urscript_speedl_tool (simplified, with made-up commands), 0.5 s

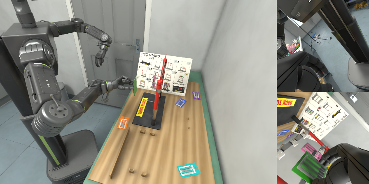R -13 441 638, 97 -1 -24, 24 0 97, 32, tips 11 16 104, 19 61 105, 5 61 105, -8 36 47, -18 35 43. L -281 494 984, -3 100 -8, 36 9 93, 21, tips 12 -23 105, 20 -57 106, 5 -57 105, -8 -34 55, -18 -33 50. Base. Camera 706, 2 60 80, 100 -4 0

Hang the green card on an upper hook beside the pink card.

right: speedl(in_tool([0.009, 0.065, 0.061, 0.02, 0.01, 0.02]), a=5)
right: rq_move(200)
right: set_thumb([0.000, 0.000, 0.000])
right: set_index([0.000, 0.000, 0.000])
right: set_middle([0.000, 0.000, 0.000])
right: set_ring([0.000, 0.000, 0.000])
right: set_little([0.000, 0.000, 0.000])
left: speedl(in_tool([0.000, 0.000, 0.000, 0.00, 0.00, 0.00]), a=5)
left: rq_move(188)
left: set_thumb([0.000, 0.000, 0.000])
left: set_index([0.000, 0.000, 0.000])
left: set_middle([0.000, 0.000, 0.000])
left: set_ring([0.000, 0.000, 0.000])
left: set_little([0.000, 0.000, 0.000])
set_base([0.000, 0.000, 0.000])
